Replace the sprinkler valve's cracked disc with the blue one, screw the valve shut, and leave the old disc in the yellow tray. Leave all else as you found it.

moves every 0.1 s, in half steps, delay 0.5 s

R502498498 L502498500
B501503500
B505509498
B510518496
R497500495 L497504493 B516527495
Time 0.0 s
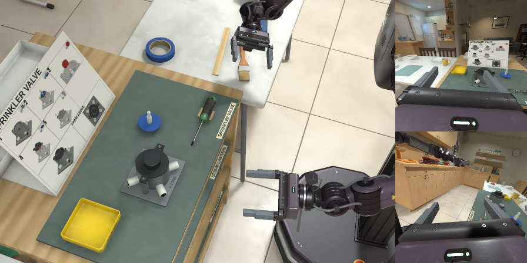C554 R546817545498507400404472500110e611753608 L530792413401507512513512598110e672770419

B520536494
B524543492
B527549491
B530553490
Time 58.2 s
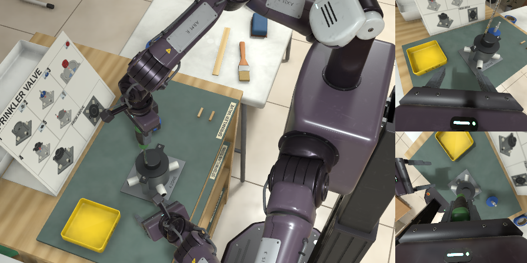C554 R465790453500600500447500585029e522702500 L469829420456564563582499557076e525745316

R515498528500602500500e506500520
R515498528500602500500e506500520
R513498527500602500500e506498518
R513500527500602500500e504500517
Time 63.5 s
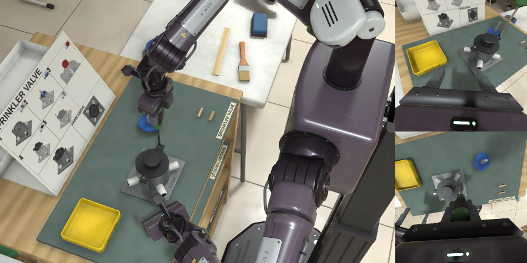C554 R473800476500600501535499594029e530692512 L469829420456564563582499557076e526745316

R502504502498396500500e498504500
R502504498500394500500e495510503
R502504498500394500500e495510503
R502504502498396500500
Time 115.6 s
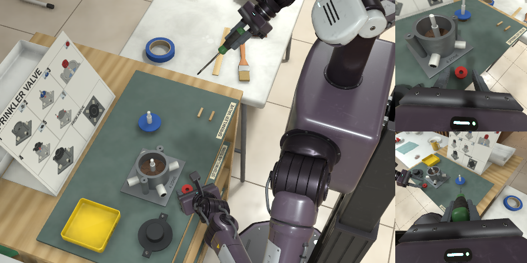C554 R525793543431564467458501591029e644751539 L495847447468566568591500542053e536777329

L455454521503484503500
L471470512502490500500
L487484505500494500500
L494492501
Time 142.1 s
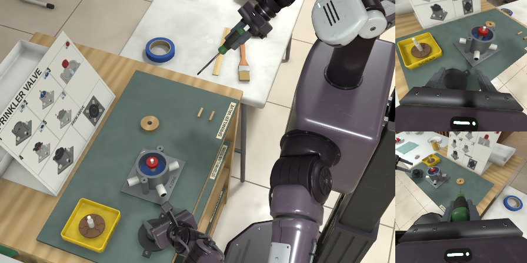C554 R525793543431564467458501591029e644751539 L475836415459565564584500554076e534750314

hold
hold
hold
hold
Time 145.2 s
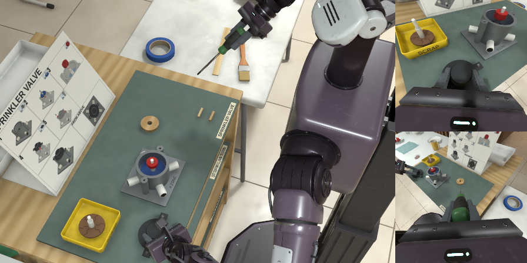C554 R525793543431564468458500591029e644751539 L470850414456564563582500557051e540764319

hold
L502486498
L500470498
L498442502
L498422508502500500500
L501416525e478454487
L499422545
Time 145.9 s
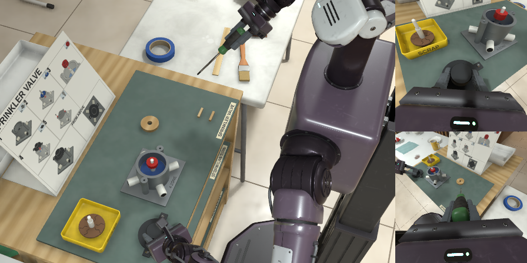C554 R525793543431564468458501591029e644751539 L471850414456564563582500557051e540764319

L497434569
L494446587500500500500
L493460599
L494470603
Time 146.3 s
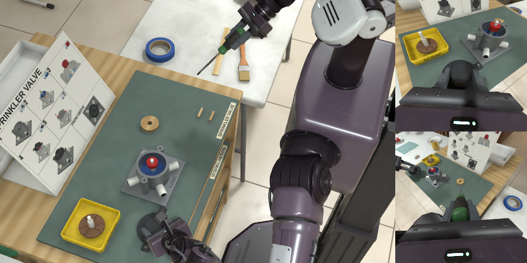C554 R525793543431564467458501591029e644751539 L470839414456564563582500557051e536755316

L494478605
L496484605
L496494593
L498504575e486552573
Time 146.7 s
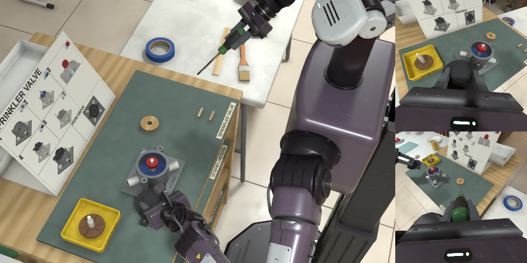C554 R525793543431564468458500591029e644751539 L470826426456564563582500557051e534761319

L499516541
L501522513
L502516498
hold
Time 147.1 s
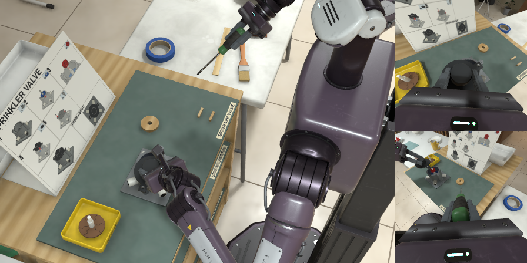C554 R525793543431564468458501591029e644751539 L468820452456564563582500557051e528782336

hold
hold
L498510498500498500500
L499522496
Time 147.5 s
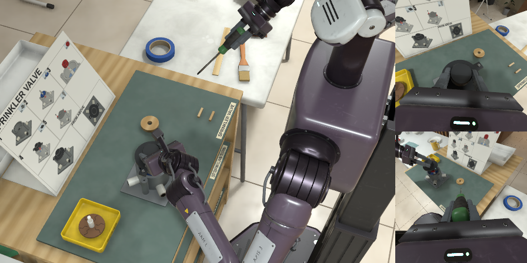C554 R525793544431564467458501591029e644751539 L467822463456564563582500557051e526789346

L501528496
L501526496
L500522498
L500518498
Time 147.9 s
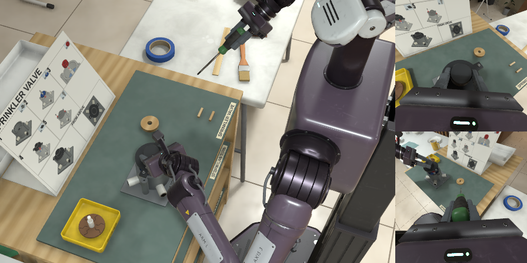C554 R525793543431564467458501591029e644751539 L467824463456564563582500557051e526789346

L500508498
L501502496
hold
hold
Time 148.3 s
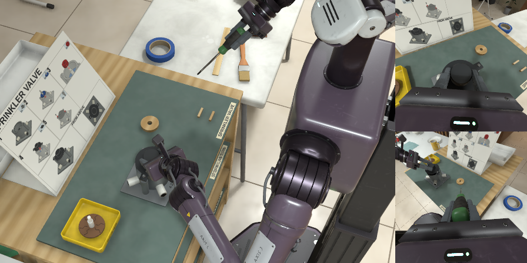C554 R525793543431564467458501591029e644751539 L467829463456564562582500558051e527790347

R494498489504494501500 L501500496500500500525
R485496476508486500500 L503498497
R467490456517474497500 L506490491
R451486440524464495500 L512476482
R441484430526456493500 L518462465
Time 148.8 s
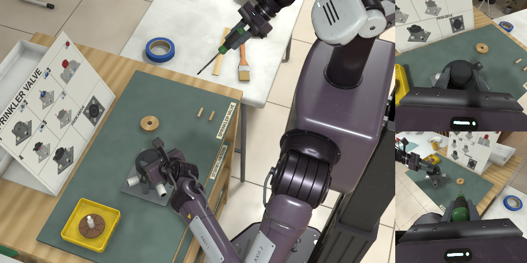C554 R525793543431564467458501591029e644751539 L467832463456564563582500558051e528790347

R439484423526454493500 L521458449
R440486419528454496500 L514472425e515452438
R440486419526454495500 L502496404e520434427
R442484416526456495500 L498510393
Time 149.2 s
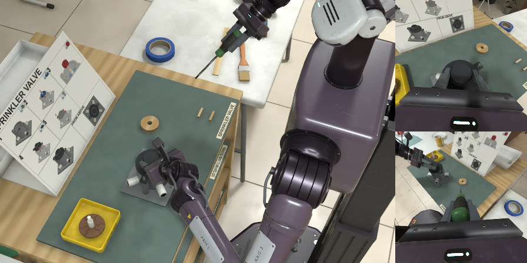C554 R521792539435567465448495585029e639747545 L467831463456564563582500558057e528790346

R443486414526458495500 L494514392
R444490416524458495500 L495514399
R444488416524458495500 L495512409498502502500
R451490416523460497500 L497508436
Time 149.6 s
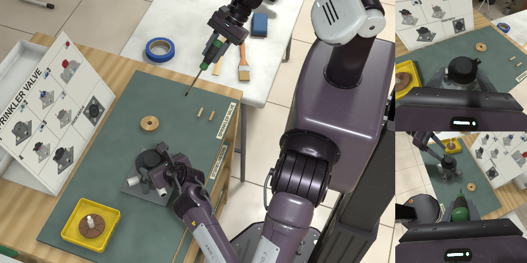C554 R508790523452578460422483561029e615731561 L470824452456564562581500558076e530782335

R451490414523460497500 L498506461500500500500
R453492416521460496500e376450418 L502502482
R453492414522462494500
R455494415521462496500
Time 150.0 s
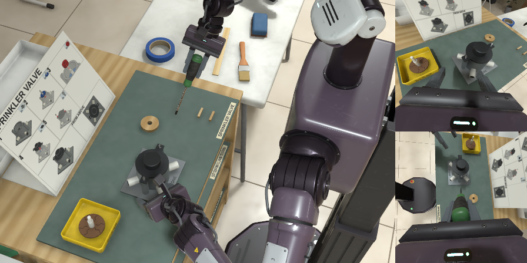C554 R494787505469587463406479528029e583714563 L469827429456564563582500558076e532761319

R458496411521462496500
R459502414521462496500
R460510412523462497500
R461522416521462496500
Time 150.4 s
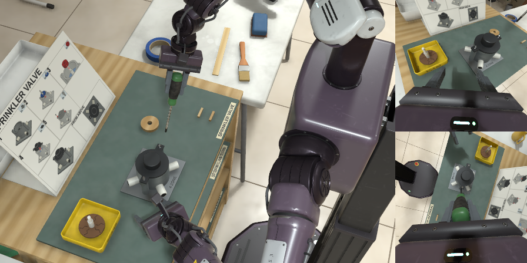C554 R483786487483594471402481495029e554702550 L468828419456565563582500557076e530749315

R461528424519462496500
R474530441515470499500
R483528457510480500500
R492526478506488501500
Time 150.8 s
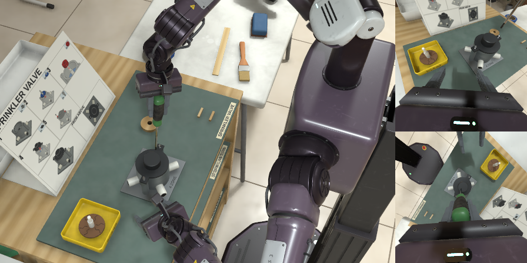C554 R472786467494598484407488464029e533696525 L468828419456565563582500557076e530749315

R499522494
R503512503
R502502502500500500500
hold
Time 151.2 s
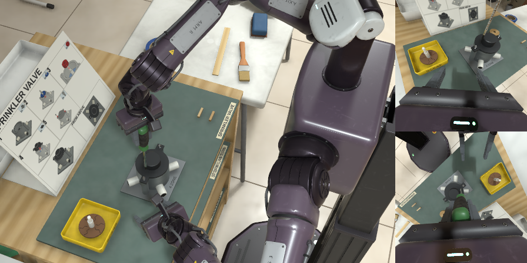C554 R463792450500600498420498440029e523698496 L468828419456565563582500557076e530749315

hold
hold
R505498503
hold
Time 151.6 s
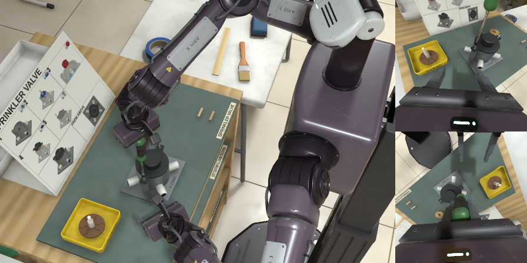C554 R462797447499600500424500435029e521701490 L469828419456565563582500557076e530749315

hold
hold
hold
R504498499
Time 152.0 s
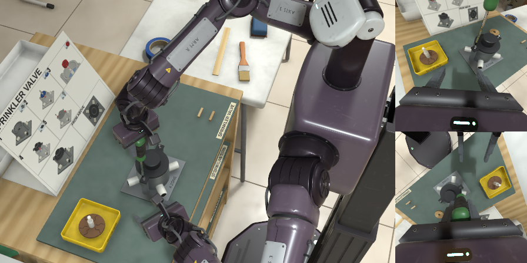C554 R462797447500600501424500435029e521701489 L469828419456565563582500557076e530749315

R507502497
R506510499
R506516501500506500500
R504512501500544500500
R504510501500582500500
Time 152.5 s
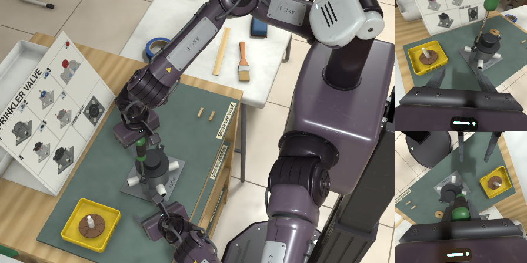C554 R462797447500600501424500435029e521701490 L469828419456565563582500557076e530749315

R503510503498600500500
R503510503498604500500
R505510503498604500500
R505510503498604500500e493526505
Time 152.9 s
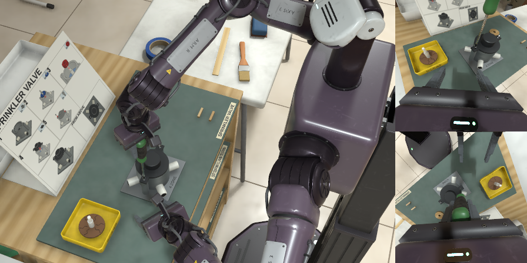C554 R462798447500600501423500436029e521702490 L469828419456565563582500557076e530749315

R508510502498606500500e494518499
R508510500498606500500e497510497
R506510499498604498500e497510493
R506510501497602497500e497510495
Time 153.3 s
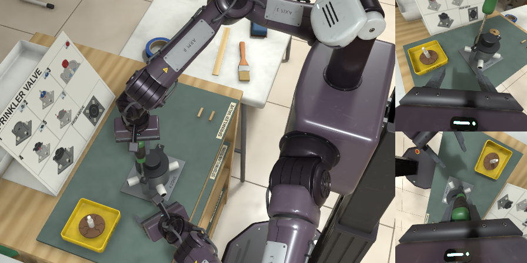C554 R462798447499600501400499500029e519707492 L469828419456565563582500557076e530749315

R505510497498604498500e499508494
R509510496498604500500e497508493
R508510500496604499500e496510499
R507510497496604499500e498512502
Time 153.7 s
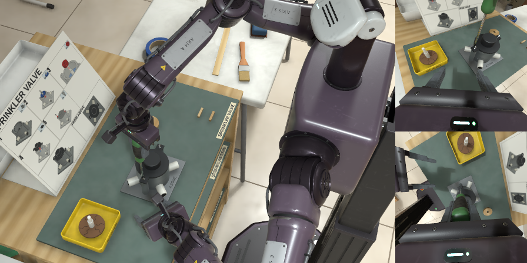C554 R462798447498600501430498572029e519709493 L469828419456565563582500557076e530749315

R505510497496604499500e498508498
R505510497496604499500e499506496
R503510497496604499500e500508502
R505510497496604501500e496512501
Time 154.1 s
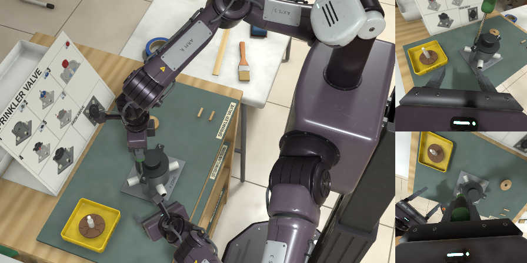C554 R462798447499600502501498600029e519709492 L469828419456565563582500557076e530749315

R505510497496604501500e497508503
R503510497496604501500e498510502
R503510497496604501500e498508502
R502510498496604501500e497508503
